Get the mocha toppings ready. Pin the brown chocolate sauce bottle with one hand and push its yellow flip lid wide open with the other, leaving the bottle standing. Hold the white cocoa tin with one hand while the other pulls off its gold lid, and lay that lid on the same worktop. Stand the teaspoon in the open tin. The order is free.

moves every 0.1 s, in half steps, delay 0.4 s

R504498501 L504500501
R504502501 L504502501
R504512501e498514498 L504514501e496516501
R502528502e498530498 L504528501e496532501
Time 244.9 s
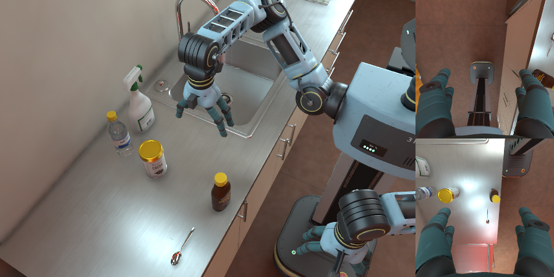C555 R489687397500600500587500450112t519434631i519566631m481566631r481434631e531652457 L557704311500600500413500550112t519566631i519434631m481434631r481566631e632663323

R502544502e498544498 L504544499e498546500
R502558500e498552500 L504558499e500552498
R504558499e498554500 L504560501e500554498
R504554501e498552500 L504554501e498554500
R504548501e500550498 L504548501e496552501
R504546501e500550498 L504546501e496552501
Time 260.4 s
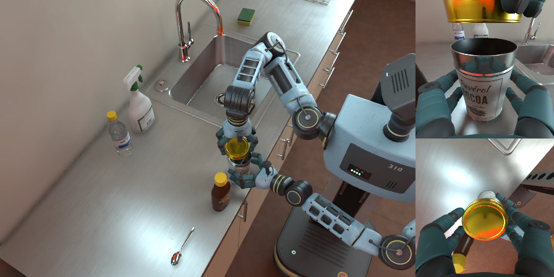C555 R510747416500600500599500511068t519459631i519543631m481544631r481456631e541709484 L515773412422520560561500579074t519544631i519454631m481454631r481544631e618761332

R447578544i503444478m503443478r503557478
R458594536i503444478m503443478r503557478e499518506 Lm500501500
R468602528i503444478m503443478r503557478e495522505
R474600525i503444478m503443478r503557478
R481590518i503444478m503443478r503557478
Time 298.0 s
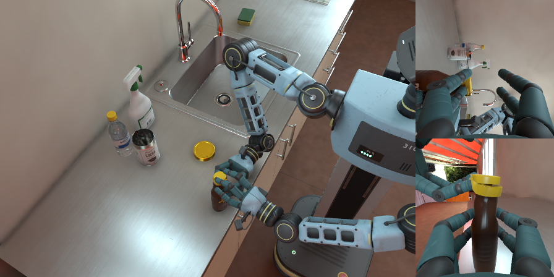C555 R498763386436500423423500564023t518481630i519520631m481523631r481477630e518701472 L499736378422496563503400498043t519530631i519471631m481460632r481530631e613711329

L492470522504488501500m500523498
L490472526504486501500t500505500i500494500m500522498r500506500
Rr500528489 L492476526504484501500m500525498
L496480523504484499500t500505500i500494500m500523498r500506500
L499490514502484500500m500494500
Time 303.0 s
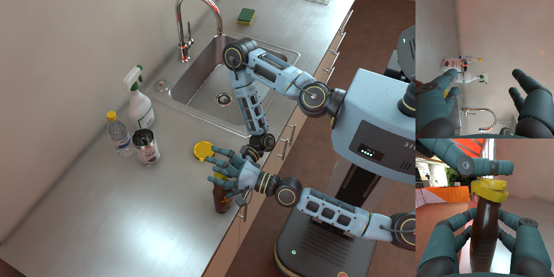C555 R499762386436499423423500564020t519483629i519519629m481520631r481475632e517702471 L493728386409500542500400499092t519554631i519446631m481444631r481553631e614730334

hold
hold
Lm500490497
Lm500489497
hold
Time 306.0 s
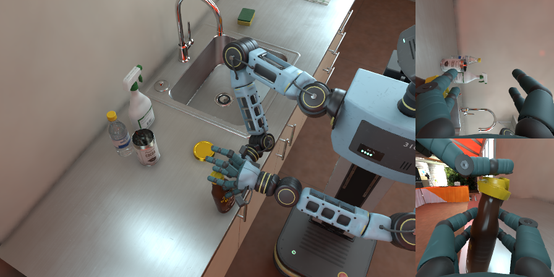C555 R499762386436500423423500564020t519484629i519521630m481520630r481475631e518701472 L493728386409500542500400499092t519554631i519446631m481445631r481553631e614730334

hold
hold
hold
Lm500485496
Lm500485495
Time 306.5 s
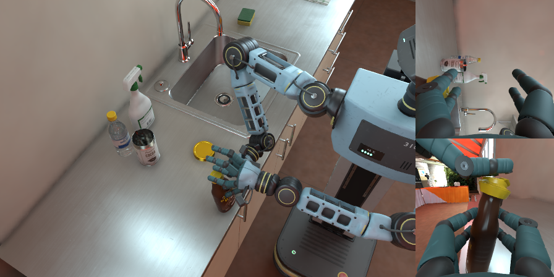C555 R499761386436500423423500564020t519485629i519521631m481520630r481475631e518701472 L493727386409499542500400499092t519554631i519446631m481447631r481553631e614730334

Lm500485495
Lm500484495
hold
hold
Lm500483495
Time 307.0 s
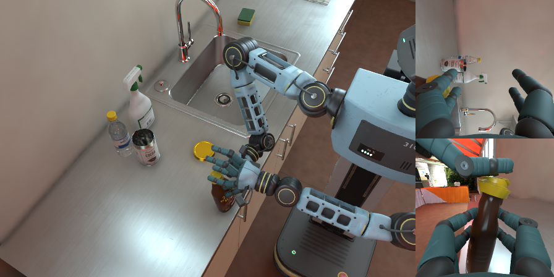C555 R499761386436500423423500564020t519485629i519521631m481520630r481475631e518701472 L493727386409499542500400499092t519554631i519446631m481447631r481553631e614730334

hold
hold
L505502491t500499500i500501500m500491497r500499500
Rm500475489 L506496489t500492501i500512501m500509501r500488501
L513490483498504500500t500496500i500505500m500503500r500495500
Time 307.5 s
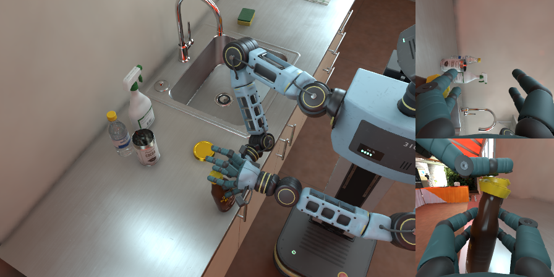C555 R498761386436500423423501564021t519485629i519522631m481520630r481475631e518701472 L493727386409499542500400499092t519554631i519446631m481447631r481553631e614730334

L520486478498508500500t500496500i500504500m500504500r500496500
L529488470500512502500t500497499i500501499m500503499r500499499
L536494465503516504500t500496500i500504500m500504500r500496500
L539500459503520506500t500496500i500504500m500504500
L541508456503522506500t500494500i500509500m500509500r500491500e521444458
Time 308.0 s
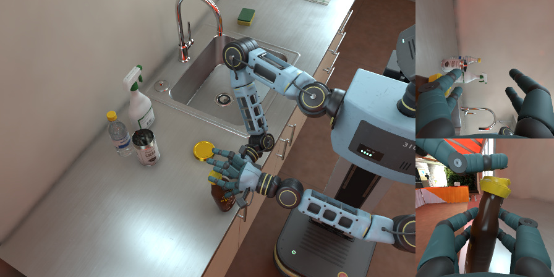C555 R498761386436500423423501564021t520485629i519522631m481519630r481475631e518701472 L494727384410500543500400500080t519549632i519453632m481450632r481547632e615729332

L539518457503520504500t500480498i500530496m500531496r500470496
L538526461503518504500t500496500i500505500m500504500r500496500
L531534468503516504500t500497500i500502500m500503500r500498500
L526542475500514502500i500493501m500494501r500507501
L517544483t500499500r500503500
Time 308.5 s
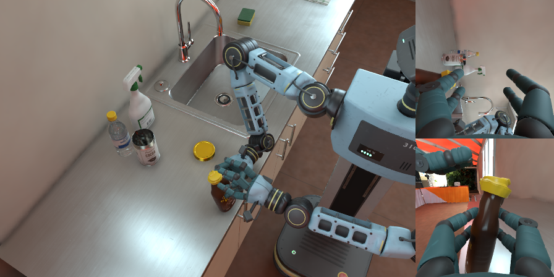C555 R498761386436500423423501564021t520485629i519522632m481519630r481475631e518701472 L502727376416496554503400498067t519542631i519459631m481458631r481541631e620720322

L512544490t500496500i500501500m500502500r500499500
L506538497t500494499i500510498m500510498r500490498
L502530500t500496500i500504500m500504500r500496500
L501522504t500492499i500512498m500512498r500488498
L498516502t500499501i500499501m500499501r500501501
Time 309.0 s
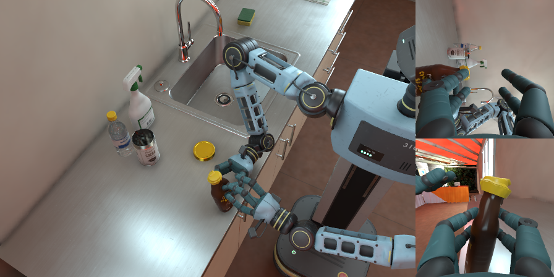C555 R498761386436500423423501564021t520485629i519522632m481519630r481475631e518701472 L508735370422495562504400497054t519536631i519466631m481465631r481534631e623717318

L500508502
Li500495501
Lt500501500
hold
hold
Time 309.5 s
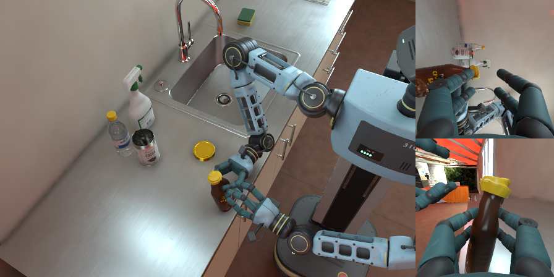C555 R498761386436500423423501564021t520485629i519522632m481519630r481475631e518701472 L508741370422495562504400497038t519528631i519474631m481474631r481526631e622720319

hold
hold
hold
hold
hold
hold
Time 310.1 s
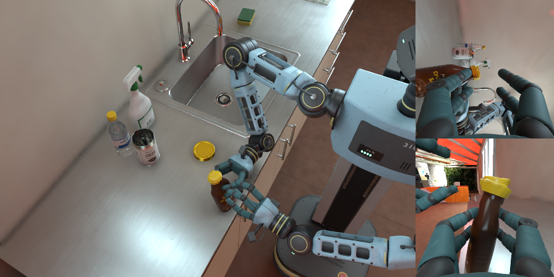C555 R498761386436500423423501564021t520485629i519522632m481519630r481475631e518701472 L507741370422495562504400497044t519530631i519470631m481470631r481529631e622720320

hold
hold
hold
hold
hold
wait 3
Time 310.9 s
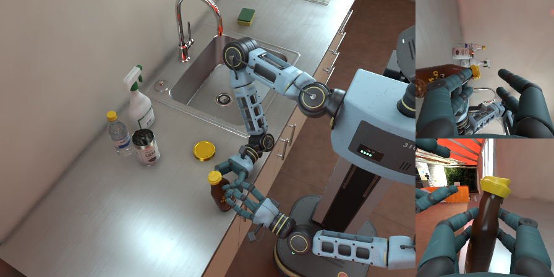C555 R498761386436500423423501564021t520485629i519522632m481519630r481475631e518701472 L507741370422495562504400497044t519530631i519470631m481470631r481529631e622720320

hold
hold
hold
hold
hold
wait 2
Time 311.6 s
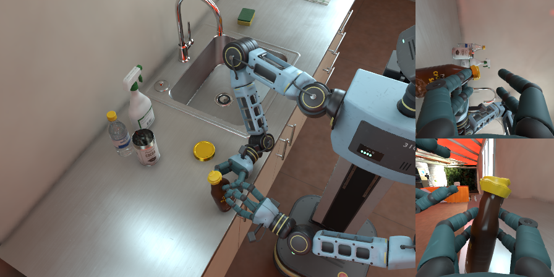C555 R498761386436500423423501564021t520485629i519522632m481519630r481475631e518701472 L508741370422495562504400497044t519530631i519470631m481470631r481529631e622720320

hold
hold
hold
hold
hold
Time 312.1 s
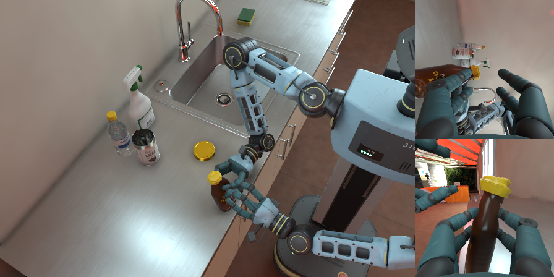C555 R498762386436500423423501564022t520485629i519522632m481519630r481475631e518701472 L507741370422495562504400497044t519530631i519470631m481470631r481529631e622720320

hold
hold
hold
hold
hold
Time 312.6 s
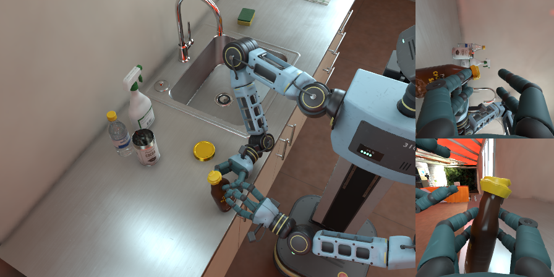C555 R498762386436500423423501564021t520485629i519522632m481519630r481475631e518701472 L507741370422495562504400497044t519530631i519470631m481470631r481529631e622720320

hold
Rr500531487
hold
hold
hold
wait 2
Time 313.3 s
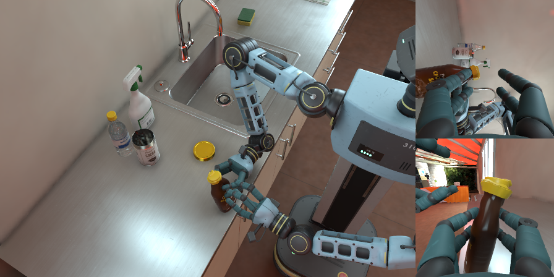C555 R498762386436500423423501564021t520485629i519522632m481519630r481475631e518701472 L507741370422495562504400497044t519530631i519470631m481470631r481529631e622720320

hold
hold
hold
hold
hold
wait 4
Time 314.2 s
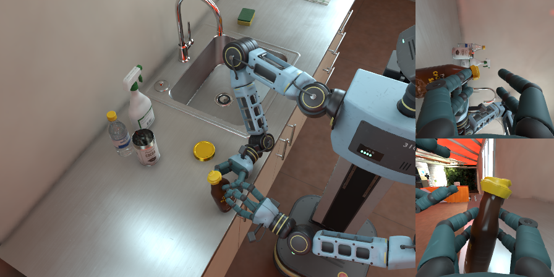C555 R498762386436500423423501564021t519485629i519522632m481519630r481475631e518701472 L507741370422495562504400497044t519530631i519470631m481470631r481529631e622720320

hold
hold
hold
hold
hold
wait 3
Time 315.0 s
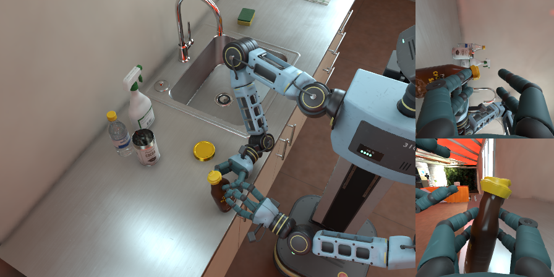C555 R498762386436500423423501564021t519485629i519522632m481519630r481475631e518701472 L507741370422495562504400497044t519530631i519470631m481470631r481529631e622720320

Ri500470486
hold
hold
hold
hold
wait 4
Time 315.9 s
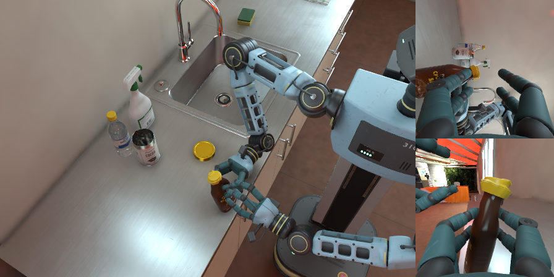C555 R498762386436500423423501564021t519485629i519522631m481519630r481475631e518701472 L507741370422495562504400497044t519530631i519470631m481470631r481529631e622720320

hold
hold
hold
hold
hold
hold
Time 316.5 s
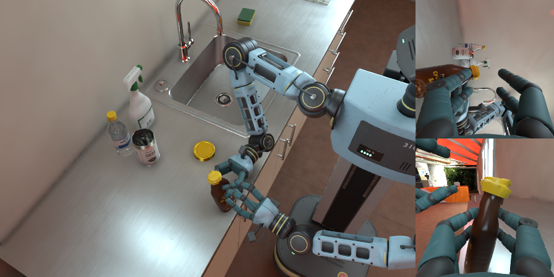C555 R498762386436500423423501564021t519485629i519522631m481519630r481475631e518701472 L507741370422495562504400497044t519530631i519470631m481470631r481529631e622720320

hold
hold
hold
hold
hold
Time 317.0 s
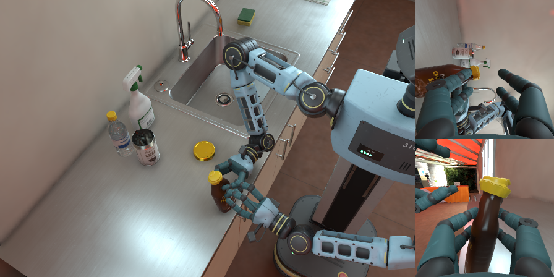C555 R498762386436500423423501564021t519485629i519522631m481519630r481475631e518701472 L507741370422495562504400497044t519530631i519470631m481470631r481529631e622720320

hold
hold
hold
hold
hold
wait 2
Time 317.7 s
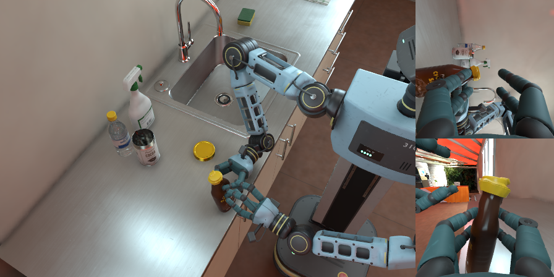C555 R498762386436500423423501564021t520485629i519522631m481520630r481475631e518701472 L507741370422495562504400497044t519530631i519470631m481470631r481529631e622720320

hold
hold
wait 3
Ri500470487
hold
hold
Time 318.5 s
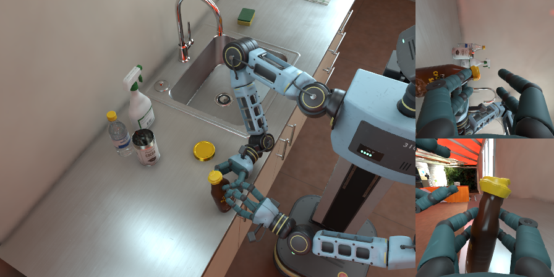C555 R498762386436500423423501564021t520485629i519522631m481519630r481475631e518701472 L507741370422495562504400497044t519530631i519470631m481470631r481529631e622720320

hold
hold
hold
hold
hold
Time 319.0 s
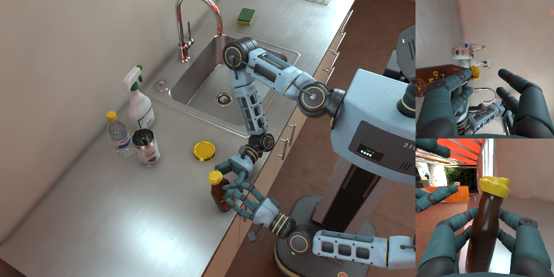C555 R498762386436500423423501564021t520485629i519522631m481519630r481475631e518701472 L507741370422495562504400497044t519530631i519470631m481470631r481529631e622720320

hold
hold
hold
hold
hold
hold
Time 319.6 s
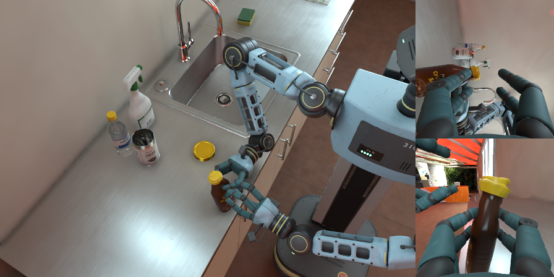C555 R498762386436500423423501564021t520485629i519522631m481519630r481475631e518701472 L507741370422495562504400497044t519530631i519470631m481470631r481529631e622720320

hold
hold
hold
hold
hold
hold
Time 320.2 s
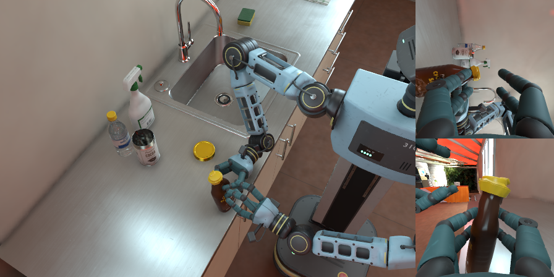C555 R498762386436500423423501564021t520485629i519522631m481520630r481475631e518701472 L507741370422495562504400497044t519530631i519470631m481470631r481529631e622720320

hold
hold
hold
hold
R506506501503500504500
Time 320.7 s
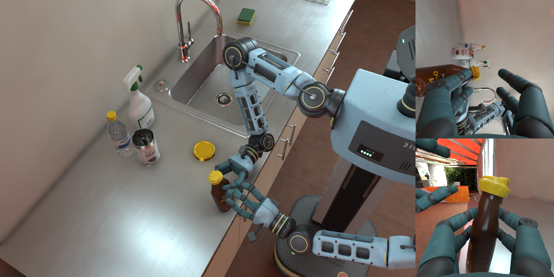C555 R498762386436500423423501564021t520485629i519522631m481520630r481475631e518701472 L507741370422495562504400497044t519530631i519470631m481470631r481529631e622720320

R506506501505500505500
R506508501508498511500e487502486
R506508501509498515500e485504484
R504510501509498519500e485510482
R504510501512500520500
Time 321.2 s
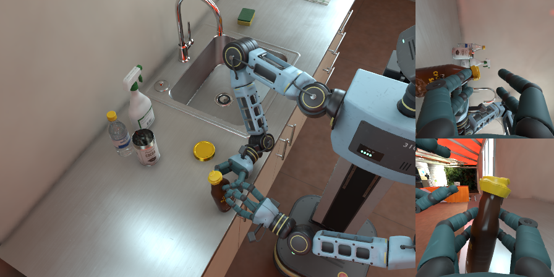C555 R498761386436500423423500564021t520485629i519522631m481519630r481475631e518701472 L507741370422495562504400497044t519530631i519470631m481470631r481529631e622720320

R504512501511500518500
R504510501511500518500
R504512501509498515500
R505516503506498511500
R503518504
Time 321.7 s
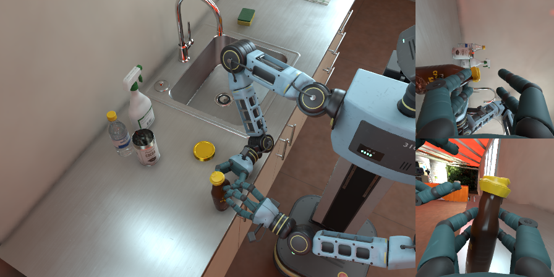C555 R498762386437497423424488563021t520485629i519522631m481520630r481475631e516702470 L508741370422495562504400497044t519530631i519470631m481470631r481529631e622720320

R503520504
R503522504
R503524504
R500524502
R500524502m500474489
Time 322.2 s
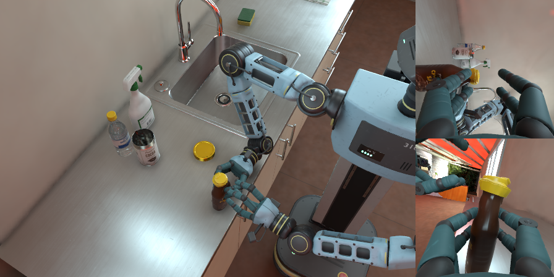C555 R499763386438493422425477562021t520485629i519522631m481520630r481475631e514704468 L508741370422495562504400497044t519530631i519470631m481470631r481529631e622720320

hold
hold
R499522504
hold
hold
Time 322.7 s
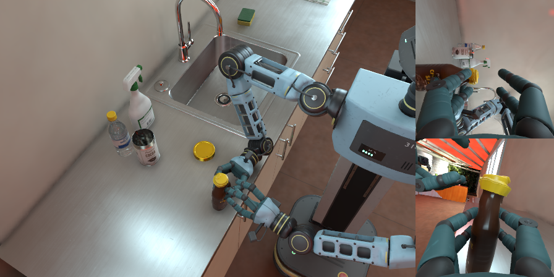C555 R499763385438492422425477562022t520485629i519523632m481521630r481476631e513705466 L508741370422495562504400497044t519530631i519470631m481470631r481529631e622720320

hold
hold
hold
hold
hold
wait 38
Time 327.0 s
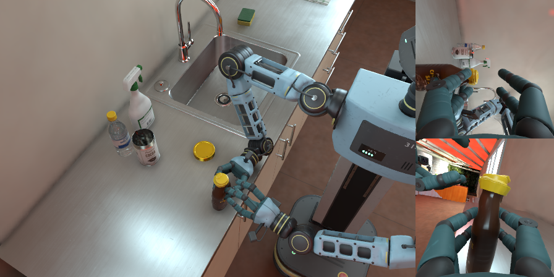C555 R499764386438492422425477562022t520485629i519523632m481521631r481476631e513705466 L508741370422495562504400497044t519530631i519470631m481470631r481529631e622720320

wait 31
L489504506
L480504512
L471504519
L469504522
L473504519
L478502514
L485502509
hold
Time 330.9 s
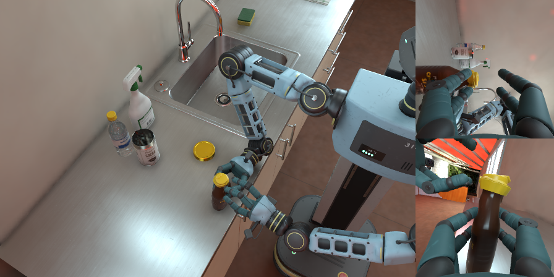C555 R499764386438492422425477562022t520485629i519523632m481521631r481476631e513705466 L505741373422495562504400497044t519530631i519470631m481470631r481529631e619721323

L494502501
hold
hold
hold
Lm500500499
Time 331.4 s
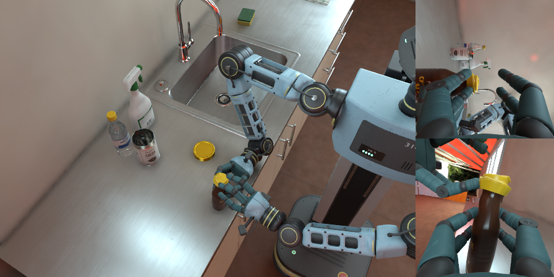C555 R499764386438492422425477562022t520485629i519523632m481521631r481476631e513705466 L502741375422495562504400497044t519530631i519470631m481470631r481529631e616721327

hold
L496502499
L493504497
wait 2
L496502499
Lm500500501
hold
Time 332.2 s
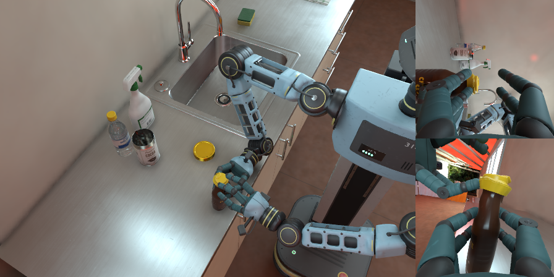C555 R499764386438492422425477562023t520485629i519523632m481521631r481476631e513705467 L501741375422495562504400497044t519530631i519470631m481470630r481529631e615721328

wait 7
Lm500499501
hold
hold
Lm500499500
hold
hold
Lm500499500
hold
hold
hold
L496500501
L496500503
hold
L496498501m500500499
L494496501
L494494501
L496494501m500501500
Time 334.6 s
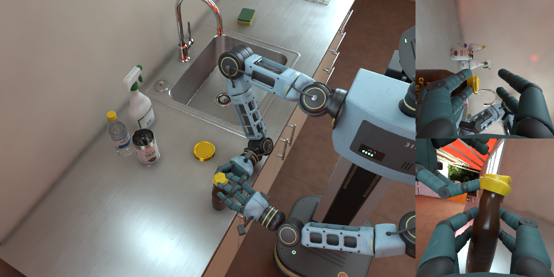C555 R499764386438492422425478562023t520485629i519524632m481521631r481476631e513705466 L501741376422495562504400497044t519530631i519470631m481469631r481529631e615721328

R500522502 L496494501
L496492501m500503501
L496492501m500504501
L496490501m500506501
Ri500467485 L496490503m500508500
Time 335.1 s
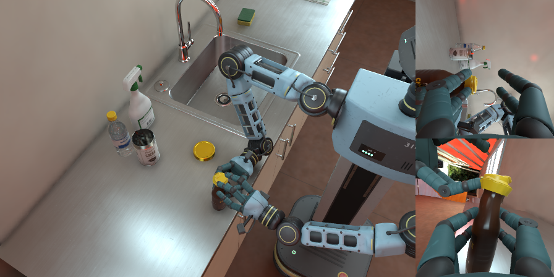C555 R499764386438492422425478562023t520485629i519524632m481521631r481476631e513705467 L501740376422495562504400497044t519530631i519470631m481467630r481529631e615720328

Rm500472488 L496490503
L496490501m500512499
L496488501m500514499
L496488501m500517498
L494488503m500518498
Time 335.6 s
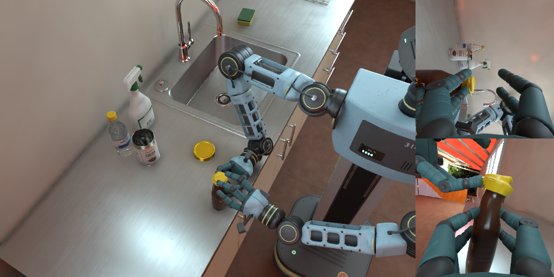C555 R499764386438492422425478563022t520486629i519524632m481521631r481477631e513705466 L501739376422495562504400498044t519530631i519470631m481463632r481529631e615719327

L494490503m500516498
L496486503m500518498
L498486500m500520497
L498486500m500522497
L496486501m500524496
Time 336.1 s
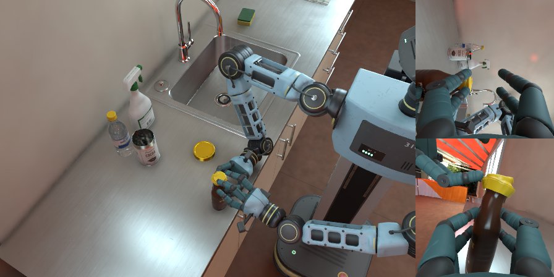C555 R499764386437492422425478563023t520486629i519525632m481522631r481477631e513705467 L501737376422496562504400498044t519530631i519470631m481464632r481529631e615717327

Lm500527495
Lm500529494
Lm500532493
Lm500534493
L498492502m500535492
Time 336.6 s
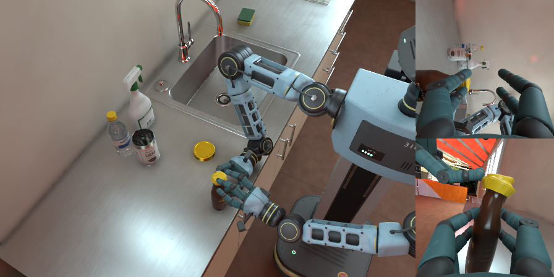C555 R499764386437492422425478563023t520486629i519525632m481522631r481477631e513705467 L501735376422496562503400498044t519530631i519470631m481459632r481529631e615716326

Lm500536491
Lm500537490
R502522500508500499500 Lm500536489
Lm500512497
Lm500485505
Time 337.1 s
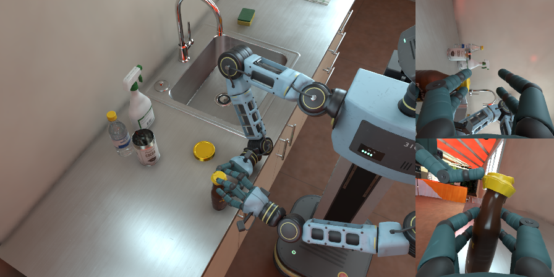C555 R499764386437492422425478563023t520486629i519526632m481522631r481477631e513705467 L501735376422496562503400499044t519530631i519470631m481462632r481529631e615716326

Lm500477508
Lm500481505
Lm500489502
hold
hold
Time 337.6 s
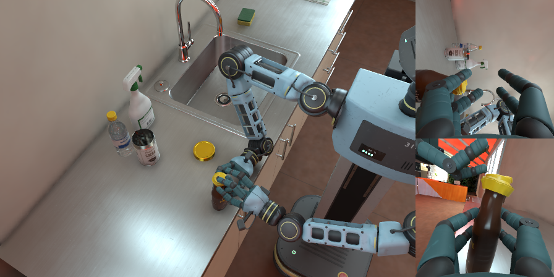C555 R499764386437492422425477562024t519485629i519526632m481522631r481477631e513705466 L501734376422495562504400497044t519530631i519470631m481485628r481529631e615716327

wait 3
L505506495t500497499i500505499m500504499r500495499
L512510490t500489498i500516497m500516497r500484496
L519518482502500502500t500496499i500506499m500506499r500493499
L520524478t500485496i500522493m500522493r500477493
L519530480503502504500t500499501i500499501m500498501r500502501
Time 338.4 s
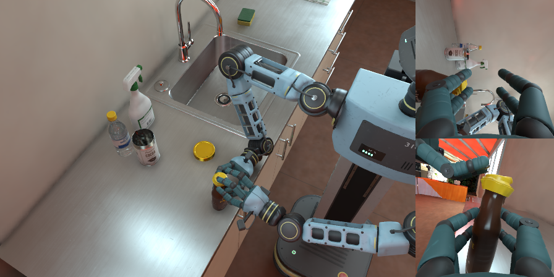C555 R499764386437492422425477562024t519485629i519525632m481522631r481477631e513705467 L501734376422495562504400497044t519530631i519470631m481471631r481529631e615717327

L514534485503502504500t500494499i500510498m500509498r500491498
L505536493503500506500t500502502i500494503m500494503r500507503
L498536498t500495499i500508498m500508498r500492498
L494528501502500502500t500500502i500495503m500496503r500505503
L492518503t500495499i500508498m500507498r500492498
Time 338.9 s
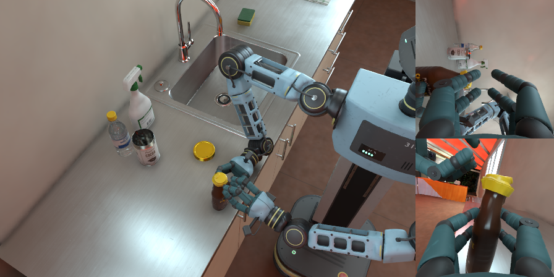C555 R499764386437492422425477562024t519485629i519525632m481522631r481477631e513705467 L505738373422493562506400496014t519517629i519487628m481487627r481512628e619719323

L492510503t500502501i500494502m500494502r500506502
Lt500502501
Lm500494502
hold
hold
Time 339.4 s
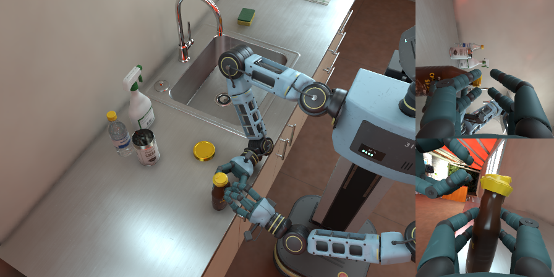C555 R499764386437492422425477562024t520485629i519525632m481522631r481477631e513705467 L506744373422490562508401494013t519516630i519487630m481487630r481513630e619725325

hold
hold
hold
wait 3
L498502498
hold
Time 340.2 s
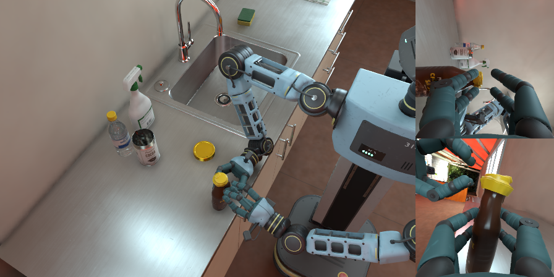C555 R499764386437493422425477562024t519485629i519525632m481522631r481477631e513705467 L505745373422490562508401494020t519518631i519482631m481482631r481518631e618725325

hold
hold
hold
hold
hold
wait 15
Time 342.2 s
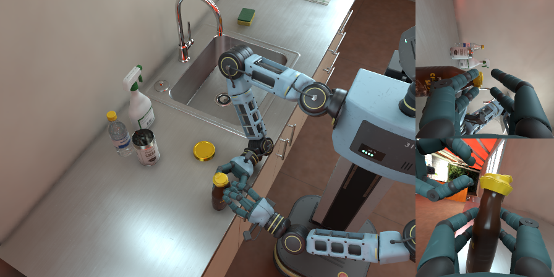C555 R499764386437493422425477562024t519484629i519525632m481522631r481477631e513705467 L505745373422490562508401494020t519518631i519482631m481482631r481518631e618725325

hold
hold
L498502498
hold
hold
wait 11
